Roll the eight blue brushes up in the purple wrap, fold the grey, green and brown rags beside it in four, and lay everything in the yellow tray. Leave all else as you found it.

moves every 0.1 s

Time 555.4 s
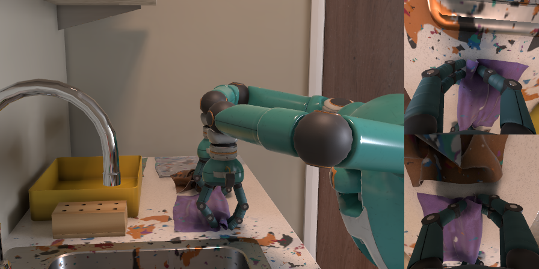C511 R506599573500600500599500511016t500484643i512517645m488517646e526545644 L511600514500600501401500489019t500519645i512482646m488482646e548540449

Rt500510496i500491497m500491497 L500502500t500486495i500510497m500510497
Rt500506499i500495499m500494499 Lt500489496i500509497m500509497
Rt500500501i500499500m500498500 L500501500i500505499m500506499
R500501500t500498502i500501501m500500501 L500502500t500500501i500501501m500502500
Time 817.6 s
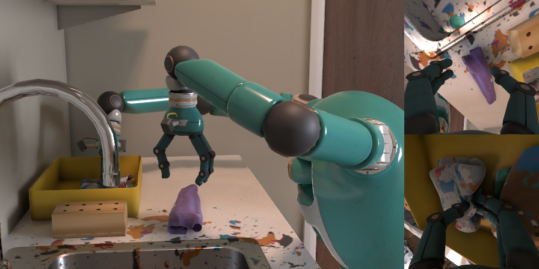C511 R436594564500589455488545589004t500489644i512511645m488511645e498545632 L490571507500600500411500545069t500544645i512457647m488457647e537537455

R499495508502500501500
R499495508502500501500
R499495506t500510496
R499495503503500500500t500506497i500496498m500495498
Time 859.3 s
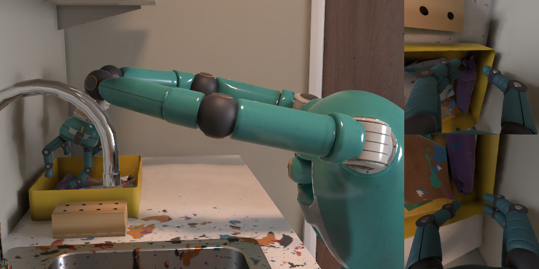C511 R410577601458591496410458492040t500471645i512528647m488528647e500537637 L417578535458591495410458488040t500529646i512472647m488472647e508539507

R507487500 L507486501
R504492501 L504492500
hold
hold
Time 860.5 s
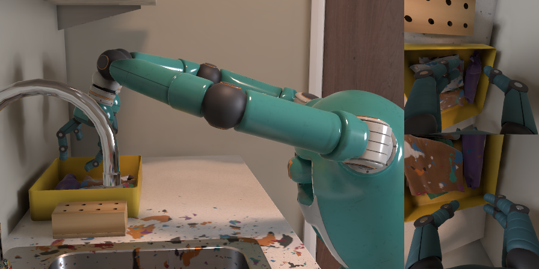C511 R420567602462593496408462489046t500468646i512531647m488531647e503530644 L428568534462593496408462490045t500531646i512470647m488470647e511533499

R518486502500499497500t500497500i500504500m500504500 L519485498500501497500t500503500i500497500m500497500
R519486502500499497500t500497500i500503500m500503500 L519486498500501497500t500504500i500496500m500496500
R518486502501499497500t500496500i500504500m500504500 L519486498499502497500
R518488501501498497500t500496500i500504500m500504500 L519488497499502497500t500504500i500496500m500496500
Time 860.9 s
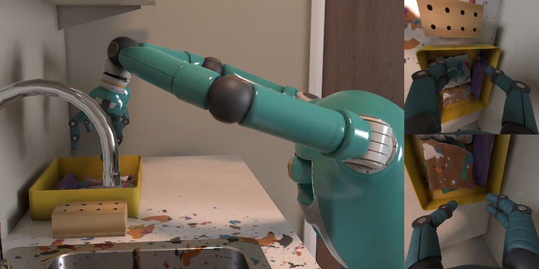C511 R429561603466594496407466487053t500464645i512535647m488535647e505525648 L436562533466594496406466493052t500535646i512466647m488466647e513529494

R518489501501498497500t500496500i500504500m500504500 L518489497500501497500
R520491501501498497500t500496500i500504500m500504500 L519491497500501497500t500504500i500496500m500495500
R521493501501498497500t500496500i500504500m500504500 L521494497500502497500
R521494501501498497500t500496500i500504500m500504500 L522495496500503497500t500505500i500495500m500495500
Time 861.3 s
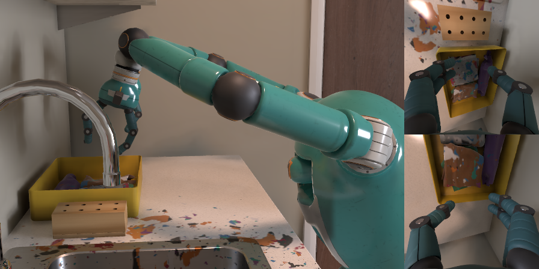C511 R438557604470595497406470484063t500459645i512539647m488539647e508522653 L445558532469595497405469495060t500539646i512462647m488461647e516527489

R522494501501497497500t500496500i500504500m500504500 L523495496499503497500
R523494500501497497500t500497500i500504500m500504500 L523494496499503497500t500505500i500495500m500496500
R523495501501497497500t500496500i500504500m500504500e508492510 L523494496500503496500m500496500
R523495501501497497500i500504500m500504500 L524495495500503496500t500504500i500496500m500496500e509494487
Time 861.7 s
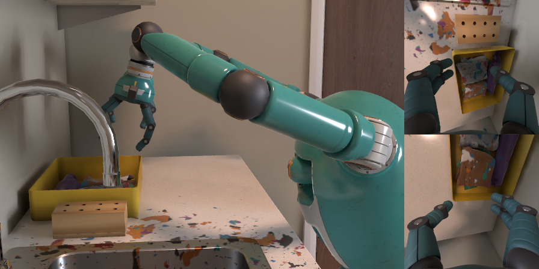C511 R448555604474596497406474479071t500455645i512544647m488544647e510520658 L456556530474597498403474500070t500544646i512457647m488457647e519526482

R523495500501497497500t500496500i500504500m500504500 L524496495499503497500t500504500i500496500m500496500
R523495500501497497500t500496500i500504500m500504500 L523495495499503497500t500504500i500495500m500496500
R523497500501497497500t500496500i500504500m500504500 L523496496499503497500t500504500i500496500m500496500
R522497500501497497500t500496500i500504500 L522496496500503497500t500504500i500496500m500496500
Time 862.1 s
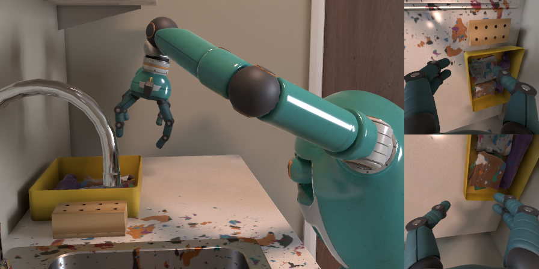C511 R458553604478597497406478474080t500451646i512548647m488548647e513518662 L466554528477597497403477504080t500549646i512452647m488452647e523524477

R521497501501497497500t500497500m500503500 L522497496500503497500t500504500i500496500m500496500
R521498501501497498500t500497500i500503500m500504500 L521499496500503497500t500504500i500496500m500496500
R521499501501497498500t500497500i500503500 L521500496500503498500t500504500i500496500m500496500
R520500500501497498500t500496500i500504500m500504500 L521500496499503498500t500504500i500496500m500496500
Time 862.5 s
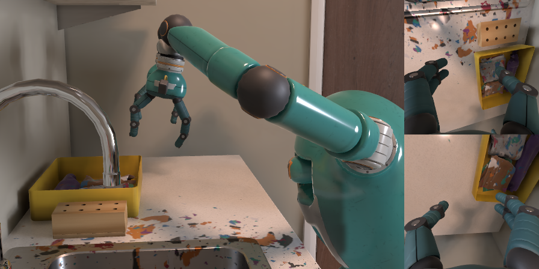C511 R467552604481598498407481470088t500447646i512552647m488552647e515517665 L476553526480598498402481509089t500554646i512448647m488448647e527523472

R520500500501497498500 L521500496499503498500e510496490
R521500500501497498500t500496500i500504500m500504500 L521500497500503498500t500503499i500496499m500496499e512493490
R521500501500497498500 L522500497500503498500t500503499
R521500500500497498500t500496500i500505500m500505500 L521500496500503498500t500504500i500496500m500496500
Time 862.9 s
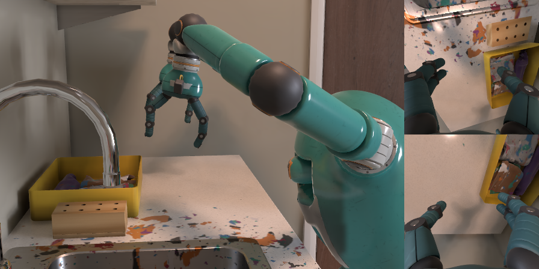C511 R477552604483599498408483465096t500443646i512556647m488556647e518517669 L485553525483598498402483514097t500557645i512444646m488444646e532522467

R520500500501497498500i500503500m500503500 L520500497500503498500
R519500500t500496500i500504500m500504500e506495504 L519500497499503498500t500504500i500496500m500496500
R518500500500498499500 L518500497499503498500
R516500501500497498500t500495500i500505500m500505500 L517500497t500504500i500496500m500496500
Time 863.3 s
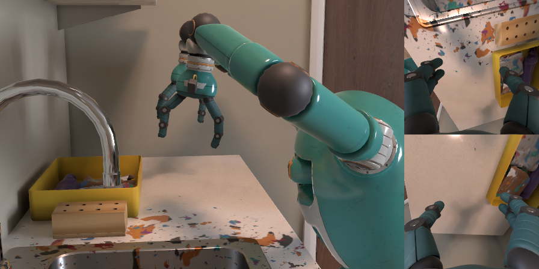C511 R485552604485599498409485461104t500439646i512560647m488560647e520515671 L494553523485599498403486518105t500562645i512440647m488440647e535522464

R514500501t500497500m500503500 L515500498500502499500
R512500500501498499500t500496500i500505500m500505500 L512500498500502499500t500504500i500495500m500495500
R510500500t500497500 L509500498500502499500i500497500m500497500
R506500500 L505500499500501499500
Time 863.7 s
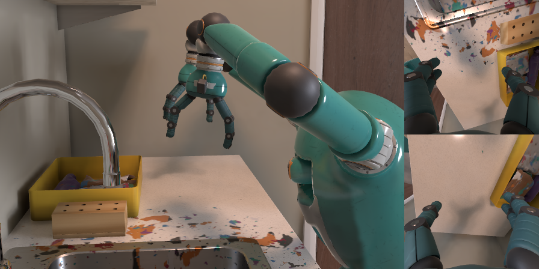C511 R490552605486599499410487459115t500434646i512566647m488566647e521515673 L498553523486599498403487520114t500566645i512435647m488435647e538522461

hold
L500500500
hold
hold
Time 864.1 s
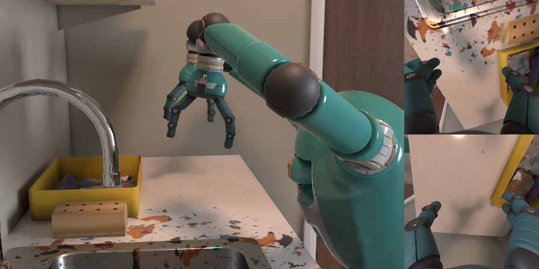C511 R490552605486599499410487459116t500433646i512566647m488566647e521515673 L499553523486599498403487520115t500566645i512435647m488435647e538522461

hold
hold
hold
hold
